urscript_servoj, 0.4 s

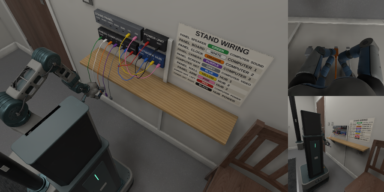R joints -8 95 63 107 1 -26 -44, 241 -464 592, 1 -58 -81, 72 -56 41, 17, tips 0 -13 157, 21 0 125, 0 22 158, -22 0 158. Torso joints 483. Base. Camera -528 68 1693, 35 -50 -80, -82 -57 0
servoj([-0.1347, 1.6632, 1.1043, 1.8642, 0.0146, -0.4469, -0.7663])
rq_move(229)
set_thumb([0.000, -0.013, 0.157])
set_index([0.021, 0.000, 0.125])
set_middle([0.000, 0.022, 0.158])
set_ring([-0.022, 0.000, 0.158])
set_torso([0.483])
set_base([0.000, 0.000, 0.0000])

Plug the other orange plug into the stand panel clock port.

servoj([-0.1288, 1.6618, 1.1088, 1.8579, 0.0117, -0.4450, -0.7714])
rq_move(228)
set_base([0.000, 0.000, 0.0003])
